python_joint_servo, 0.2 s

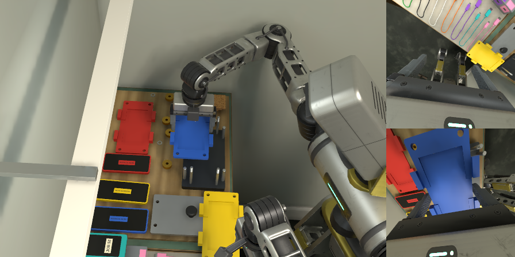R joints 72 97 -66 119 -86 94 -47, 308 -427 958, 0 -1 -100, -94 35 0, 99. L joints 109 30 -81 111 -67 101 -95, 346 74 1076, 0 0 -100, 0 -100 0, 110. Torso joints 379. Base. Camera 655 486 2103, -23 -60 -76, -95 31 4
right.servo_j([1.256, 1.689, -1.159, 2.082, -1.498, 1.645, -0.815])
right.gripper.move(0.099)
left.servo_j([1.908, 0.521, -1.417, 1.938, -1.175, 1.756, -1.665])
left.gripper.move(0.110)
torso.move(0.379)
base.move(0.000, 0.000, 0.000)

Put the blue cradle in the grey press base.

right.servo_j([1.244, 1.740, -1.164, 2.222, -1.474, 1.612, -0.723])
right.gripper.move(0.089)
